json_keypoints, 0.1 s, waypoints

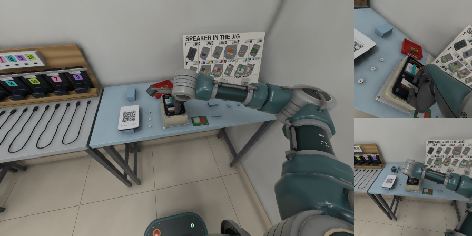R 538 -86 66, -3 1 -100, 100 -5 -3, 6, tips 17 32 107, 18 63 108, 7 44 66, -10 41 59, -22 41 53. Base. Camera 129 -17 497, 63 -11 -77, -18 -98 0
{"arm": {"points": [541.8, -87.0, 186.3, 525.4, -85.6, 66.7, 551.5, -87.0, 65.9], "thumb": [17.4, 32.4, 106.7], "index": [17.7, 63.2, 108.0], "middle": [6.6, 44.0, 66.3], "ring": [-10.1, 40.8, 58.5], "little": [-22.0, 41.1, 52.6]}, "base": [0.0, 0.0, 0.000]}

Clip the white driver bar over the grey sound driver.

{"arm": {"points": [540.3, -85.1, 186.2, 525.1, -83.4, 66.4, 551.4, -84.8, 66.0], "thumb": [17.4, 32.6, 106.7], "index": [17.7, 61.6, 108.0], "middle": [6.6, 44.0, 71.6], "ring": [-10.0, 39.7, 63.5], "little": [-21.0, 39.1, 57.6]}, "base": [0.1, 0.0, 0.000]}
